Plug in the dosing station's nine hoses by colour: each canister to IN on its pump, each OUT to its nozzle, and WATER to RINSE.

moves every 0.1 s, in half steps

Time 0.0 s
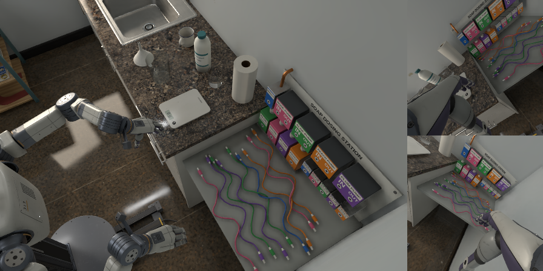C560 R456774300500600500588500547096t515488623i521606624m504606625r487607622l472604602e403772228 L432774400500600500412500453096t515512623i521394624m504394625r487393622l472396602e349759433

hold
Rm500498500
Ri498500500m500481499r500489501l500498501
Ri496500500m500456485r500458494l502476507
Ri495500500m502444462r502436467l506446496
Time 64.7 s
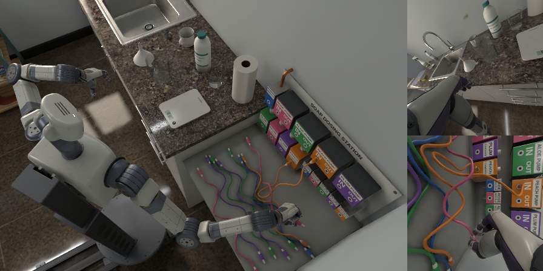C560 R582823329563572470544498590002t515535624i516559625m507544567r490540560l479541554e472824317 L368777473500600500454500411096t515512623i521394624m504394625r487393622l472396602e282757476

R462480533488442492500t504523491m500500497r500501497l500500498
R468484536488442492500
R475486540488442492500m500500497r500501498l500501498
R485490543488442495500
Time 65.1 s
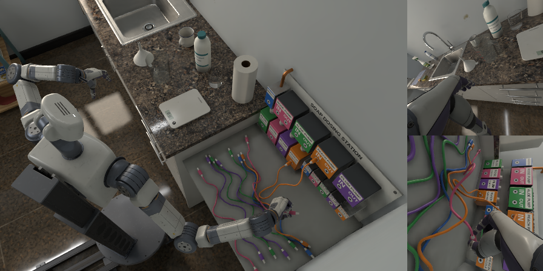C560 R577820336574567490510504599002t516535624i516559625m507544565r490541557l479541552e471822311 L368777473500600500454500411096t515512623i521394624m504394625r487393622l472396602e282758476

R499494552487444496500i504477490m500501498r500501499
R516494560486444495500
R535494569487448496500t502520493i504480492r499501499
R551496572489454498500t501512496i498486494r499501499
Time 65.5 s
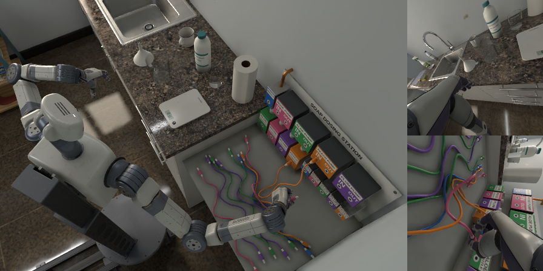C560 R581818351575565515468515594001t515535624i522559626m507545563r490542556l478541551e480814311 L368777473500600500454500411096t515512623i521394624m504394625r487393622l472396602e282758476

R563496570490462499500t502510497i496488495
R569496564493472499500t501514495i497485494r500501499
R565496553496484499500t502517494i502482493
R556498539497492500500t501520493i503480493
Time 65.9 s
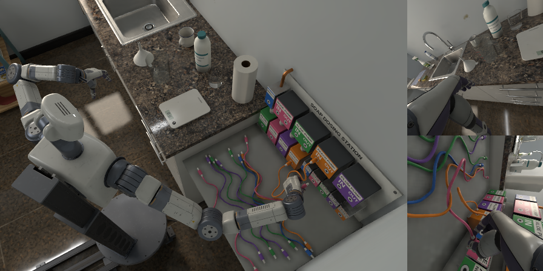C560 R594818363572565525452519586003t516534624i516559625m507545563r490543556l478542551e495798319 L368777473500600500454500411096t515512623i521394624m504394625r487393622l472396602e282758476

R534498522t502522491i504478491
Rt502525490i504476489
Ri505476489
R500498500t502522492i503478491
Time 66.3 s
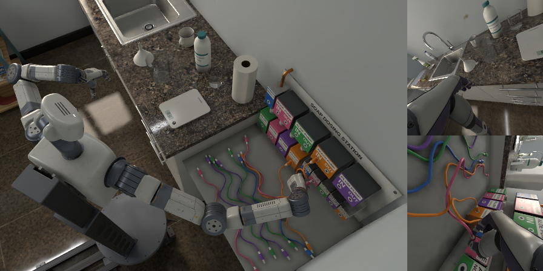C560 R597818365571565525452520585002t515534624i518559625m507545563r490543556l478542551e498793323 L368777473500600500454500411096t515512623i521394624m504394625r487393622l472396602e282758476

Rt503525490i503476489
Ri504476489
hold
hold
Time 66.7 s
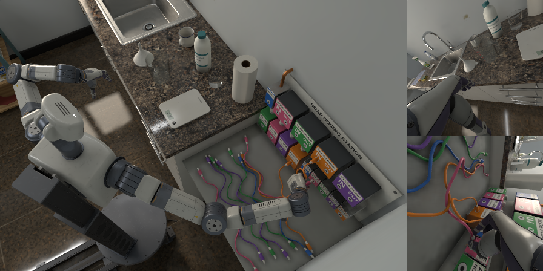C560 R597818365571565525452520585002t515535624i516559625m507545563r490543556l478542551e499793323 L368777473500600500454500411096t515512623i521394624m504394625r487393622l472396602e282758476

hold
R497504500
R499508501
R501506501
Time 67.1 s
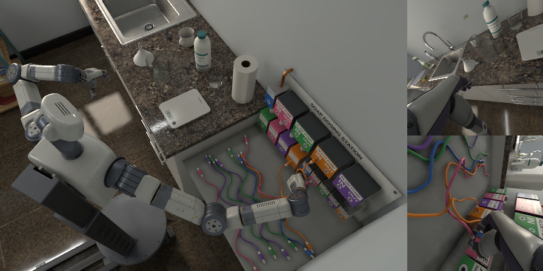C560 R597819365571565525452520585002t515535624i517559625m507545563r490543556l478542551e498793323 L368777473500600500454500411096t515512623i521394624m504394625r487393622l472396602e282758476

R506502503
R509498505
R507498507
R504498504
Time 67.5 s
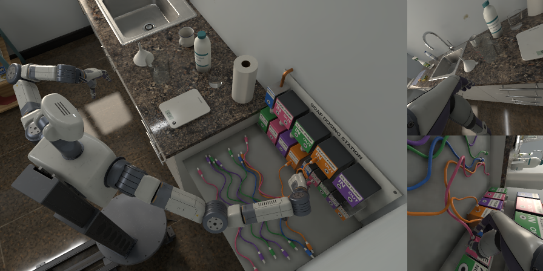C560 R598819365571565525452519585002t516534624i517559625m507545563r490543556l478542551e499792325 L368777473500600500454500411096t515512623i521394624m504394625r487393622l472396602e282758476

hold
hold
hold
R494500497
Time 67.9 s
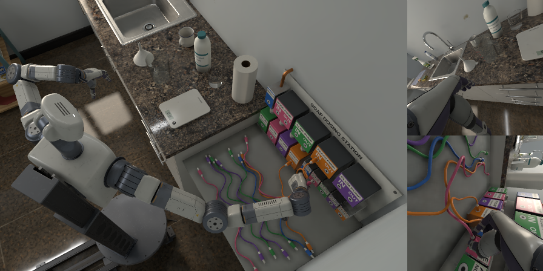C560 R598819365571565525452520585002t516534624i517559625m507545563r490543556l478542551e499792325 L368777473500600500454500411096t515512623i521394624m504394625r487393622l472396602e282758476

R487500494
hold
hold
hold
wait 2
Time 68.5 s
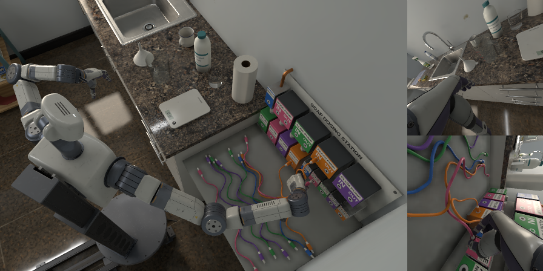C560 R597819365571565525452519585002t515534624i517559625m507545563r490543556l478542551e498794323 L368777473500600500454500411096t515512623i521394624m504394625r487393622l472396602e282758476

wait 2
R501500499497502503500
R503500497
R506500500499502501500
R507500504
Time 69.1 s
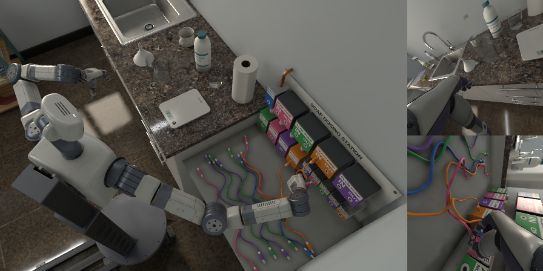C560 R597819364571566524452520586002t515534624i517559625m507545563r490543556l478542551e499793323 L368777473500600500454500411096t515512623i521394624m504394625r487393622l472396602e282758476

R509500505
R509500505
hold
R503498503
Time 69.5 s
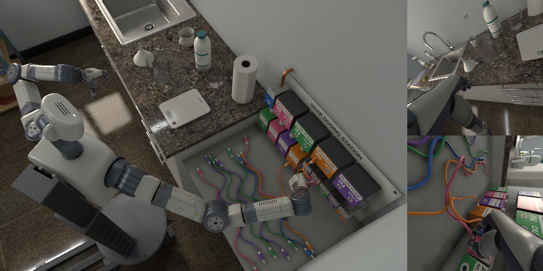C560 R599819365571566524453520586002t515534624i517559625m507545563r490543556l478542551e500791325 L368777473500600500454500411096t515512623i521394624m504394625r487393622l472396602e282758476

hold
hold
R500500500
hold
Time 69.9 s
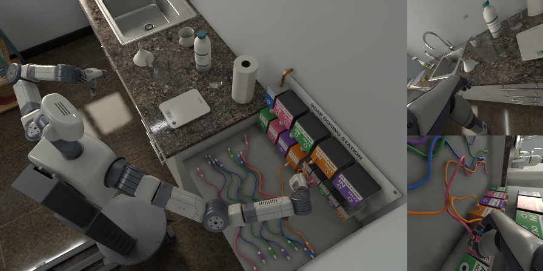C560 R599819365571566524453520586002t515534624i517559625m507545563r490543556l478542551e500791325 L368777473500600500454500411096t515512623i521394624m504394625r487393622l472396602e282758476

hold
R503498503t503527489i504474488
R506498505i504473487
R510496507
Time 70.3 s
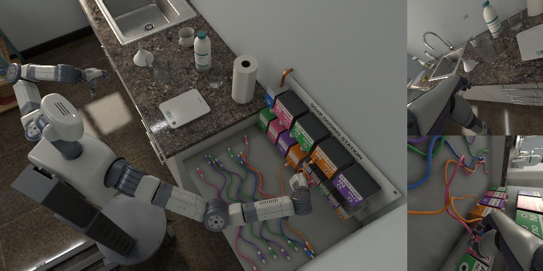C560 R599819365571567524452520586002t516535624i517559625m507545563r490543556l478542551e500790326 L368777473500600500454500411096t515512623i521394624m504394625r487393622l472396602e282758476

R513496509
R513498509
R512500508
hold
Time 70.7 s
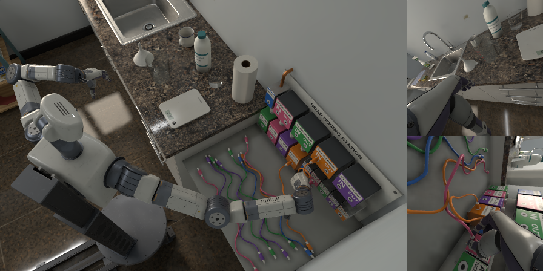C560 R601818366570567524452520586002t517535624i518559625m507545563r490543556l478542551e502788328 L367777473500600500454500411096t515512623i521394624m504394625r487393622l472396602e282758476

hold
hold
R503502503
R499500501t501520492i502480491m500500503r500499502l500499501
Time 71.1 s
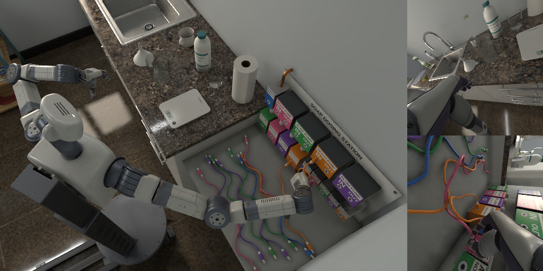C560 R601818366571567524452520586002t516535624i518559625m507545563r490543556l478542551e502789328 L367777473500600500454500411096t515512623i521394624m504394625r487393622l472396602e282758476

Rt499506498i499495498m500499506r500498506l500499503
R500500503t499496500i499505500m499499510r500497507l501498507
R494500500501500499500t499494500i498506500m500498506r500499507l500499505
R488500495501498496500t499494500i498506500m500499504l500499504
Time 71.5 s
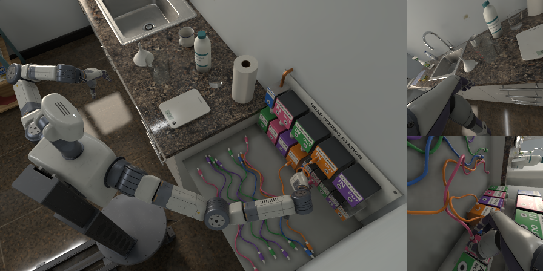C560 R600818366571566524452520586006t516531624i516562625m506543571r490540563l479539556e501790327 L368777473500600500454500411096t515512623i521394624m504394625r487393622l472396602e282758476

R484502491503498494500m500500502r500501503l500500504
R484498491503498494500t499499500i499501500r500500502l500500504
R490498493t500501500m500501502l500500504
Ri500499500
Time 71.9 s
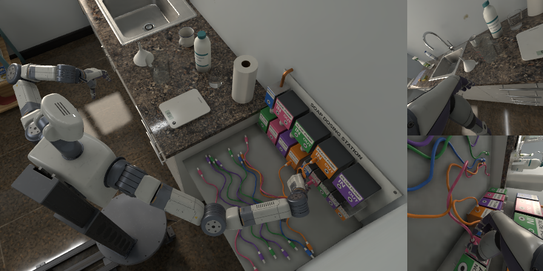C560 R597818365573563526452520585011t515528624i515566625m507543574r490540566l479539561e498794323 L368777473500600500454500411096t515512623i521394624m504394625r487393622l472396602e282758476

R500500500
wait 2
R500500500t500504500i501496500l500500499
R500502500l500500498
Ri500496500
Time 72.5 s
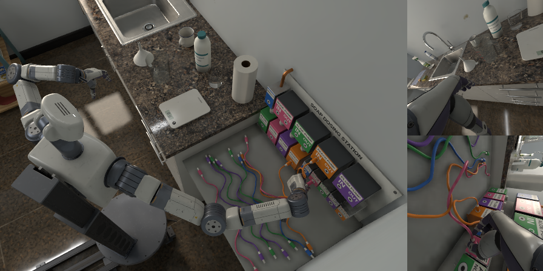C560 R597818365573563526452520585006t515531624i516562625m507544574r490540566l479539561e498794323 L368777473500600500454500411096t515512623i521394624m504394625r487393622l472396602e282758476

R500502500503500500500t500503500i500496500
R501500499t500503500i500496500
R500500500500500500500t500503500i501495500
Rt500504500i501495500
